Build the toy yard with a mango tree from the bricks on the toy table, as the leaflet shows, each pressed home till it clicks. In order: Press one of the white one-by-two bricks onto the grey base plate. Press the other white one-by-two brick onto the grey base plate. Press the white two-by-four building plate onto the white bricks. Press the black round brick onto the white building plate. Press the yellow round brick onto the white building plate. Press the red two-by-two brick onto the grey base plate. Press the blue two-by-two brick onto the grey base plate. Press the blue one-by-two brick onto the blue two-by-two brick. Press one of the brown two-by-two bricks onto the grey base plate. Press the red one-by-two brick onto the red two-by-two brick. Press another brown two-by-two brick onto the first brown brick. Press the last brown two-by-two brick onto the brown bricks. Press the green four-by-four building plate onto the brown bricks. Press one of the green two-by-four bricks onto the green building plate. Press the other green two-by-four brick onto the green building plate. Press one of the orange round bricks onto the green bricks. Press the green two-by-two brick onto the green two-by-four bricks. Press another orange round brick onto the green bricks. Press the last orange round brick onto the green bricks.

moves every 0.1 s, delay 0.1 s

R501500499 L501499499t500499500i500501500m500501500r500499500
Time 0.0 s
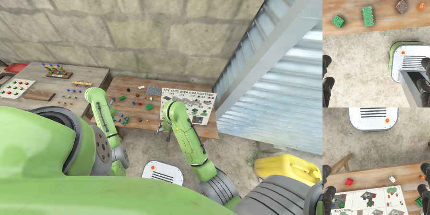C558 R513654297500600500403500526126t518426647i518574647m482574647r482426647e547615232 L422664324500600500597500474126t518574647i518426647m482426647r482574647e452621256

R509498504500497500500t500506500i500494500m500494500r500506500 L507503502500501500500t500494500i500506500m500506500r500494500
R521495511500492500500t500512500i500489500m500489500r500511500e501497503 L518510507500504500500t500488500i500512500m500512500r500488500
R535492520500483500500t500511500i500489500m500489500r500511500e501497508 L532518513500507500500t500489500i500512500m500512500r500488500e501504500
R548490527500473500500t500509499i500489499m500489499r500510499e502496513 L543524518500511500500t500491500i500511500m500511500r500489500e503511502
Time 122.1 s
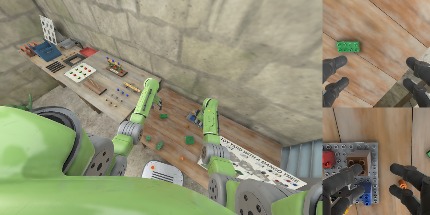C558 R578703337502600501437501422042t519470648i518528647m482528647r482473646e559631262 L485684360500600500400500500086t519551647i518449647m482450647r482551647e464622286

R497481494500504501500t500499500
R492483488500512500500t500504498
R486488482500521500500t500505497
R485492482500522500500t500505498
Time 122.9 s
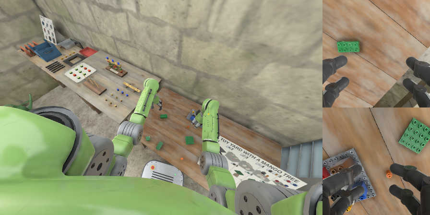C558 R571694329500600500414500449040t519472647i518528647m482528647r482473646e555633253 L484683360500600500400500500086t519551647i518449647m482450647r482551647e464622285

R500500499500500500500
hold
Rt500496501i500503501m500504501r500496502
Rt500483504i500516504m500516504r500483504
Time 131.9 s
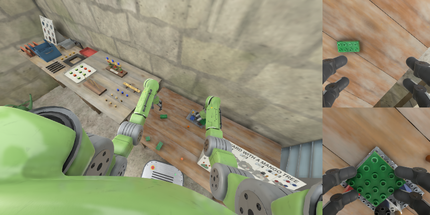C558 R586706340505600497401504488051t519466638i518533635m482533635r482466636e562628269 L484684359500600500400500500086t519551647i518449647m482450647r482551647e464622285

R499511496
R499513496
R499512496
hold
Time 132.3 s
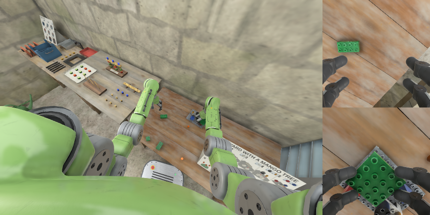C558 R587707341505600498401505488051t519466638i518533635m482532635r482465636e563629270 L485684360500600500400500500086t519551647i518449647m482450647r482551647e464622286

hold
R499505497t500505499i500493498m500493498r500508498
R500499498t500500501i500499500m500499500r500500501
R500498498t500499502i500501502m500501502r500499502
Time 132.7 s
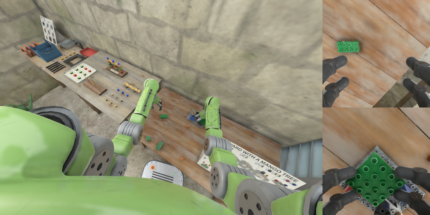C558 R587707341505600498401505488051t519466637i518533635m482532635r482465636e563629270 L485684360500600500400500500086t519551647i518449647m482450647r482551647e464622286

Rt500498502i500502503m500502503r500498503
Rt500497503i500503504m500503504r500497504
Rt500497504i500503505m500503505r500497505
Rt500497505i500503505m500504506r500496506
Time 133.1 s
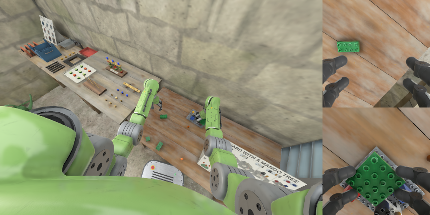C558 R586706340505600497401504488055t519464639i518535638m482535638r482463638e562629269 L484684359500600500400500500086t519551647i518449647m482450647r482551647e464622285

Rm500502504r500497505
Rr500498504
R499497499500501500500t500500499i500501501m500501500r500501500
R497487497500504500500t500499499i500502500r500501498
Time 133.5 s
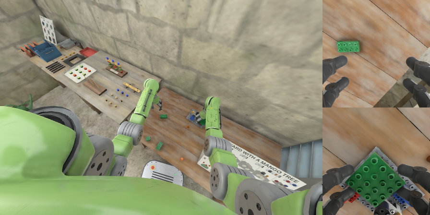C558 R586707340505600497401504488061t519461644i518538642m482538643r482458645e562629269 L484684359500600500400500500086t519551647i518449647m482450647r482551647e464622285

R495477493501509500500t499498499i500502500m500502500
R491480488502523501500i500502500m500502500
R487490484503535503500
R487496484503533503500
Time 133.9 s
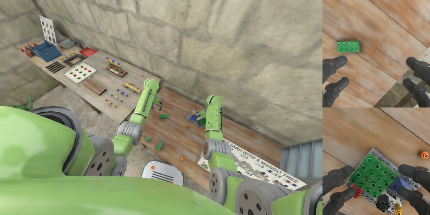C558 R584700337504600498400504506065t519459643i518540643m482540643r482460643e561630264 L484684359500600500400500500086t519551647i518449647m482450647r482551647e464622285

R490499487501524502500
R495500493500512501500
hold
hold
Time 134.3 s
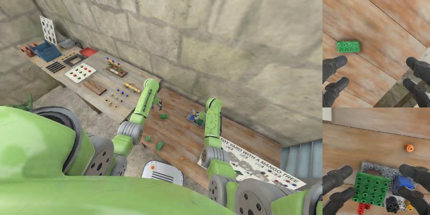C558 R580699333500600500409500542065t518459643i518540643m482540643r482460643e559633258 L484684360500600500400500500086t519551647i518449647m482450647r482551647e464622285

R500499499500500500500
Ri500501500m500501500r500499500
Rt500495502i500505502m500505502r500495502
R499500499t500484505i500516505m500516505r500484505
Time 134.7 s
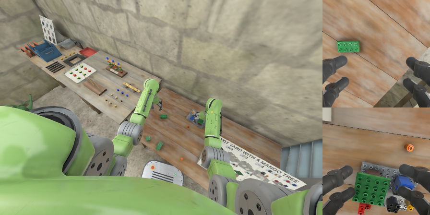C558 R580699333500600500409500542066t518459643i518540643m482540643r482460643e559633258 L484684359500600500400500500086t519551647i518449647m482450647r482551647e464622285

Rt500474505i500526505m500524505r500476505
Rt500474501i500526502m500523502r500477502
Ri500518499m500519499r500481499
R500499499t500492499
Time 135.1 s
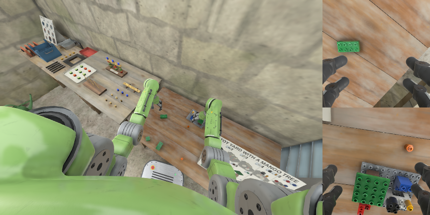C558 R580699333500600500409500542122t518431648i518568648m482566648r482434648e559633258 L484684359500600500400500500086t519551647i518449647m482450647r482551647e464622285

Rt500496499
Rt500499500
R498499498t500506500i500497500m500497500r500503500 L499499500
R487501493t500513500i500491500m500491500r500509500 L495499508500498500500
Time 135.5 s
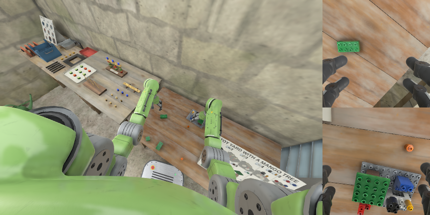C558 R580699333500600500409500542126t518426647i518573647m482574646r482426646e559633258 L484684359500600500400500500086t519551647i518449647m482450647r482551647e464622285

R474502487500501500500i500488500m500488500r500512500 L491499517500495500500
R460504480t500509499i500489500m500489500r500512500 L489500519500495500500
R450505475500501500500t500506500i500489500m500489500r500512500 L490499517501495500500
R446505473500502500500t500505500i500489500m500489500r500512500 L494499510
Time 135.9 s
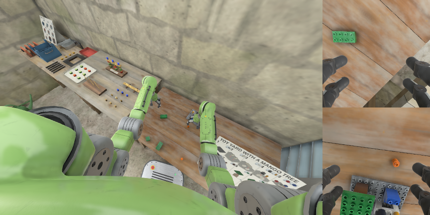C558 R566700326501600500410501543104t518440647i518560647m482561647r482439647e554636251 L481684366500600499400500493086t519551647i518449647m482450647r482551647e463620290

R446505472500502501500t500505500i500489500m500489500r500512500
R447505472500502501500t500505500i500489500m500489500r500512500
R447506473t500507500i500489500m500488500r500512500
R446506473500502501500t500508500i500488500m500488500r500512500 L500499499500500500500
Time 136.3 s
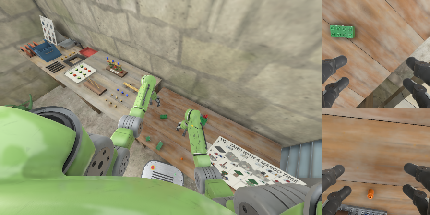C558 R543703315501600500411501545085t518447647i518547647m482548647r482454647e549639239 L480684369500600500400500492086t519551647i518449647m482450647r482551647e464620293

R445506473t500509500i500489500m500489500r500505500
R446506473500502501500t500509500i500495500m500495500r500505500
R446506473500502501500t500509500i500496500m500496500r500504500
R446507473t500509500
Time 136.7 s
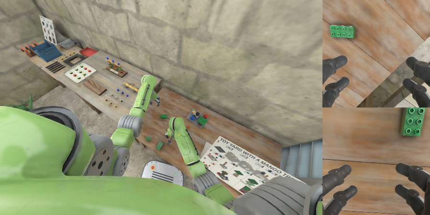C558 R519705303501600500412501548064t518457647i518537647m482537647r482462647e547641232 L480684369500600500400500492086t519551647i518449647m482450647r482551647e464619293

R448508475500501501500t500505500
R458510479t500502500i500497500m500497500r500503500
R469511485499501502500t500501500i500499500m500499500r500501500
R484512491
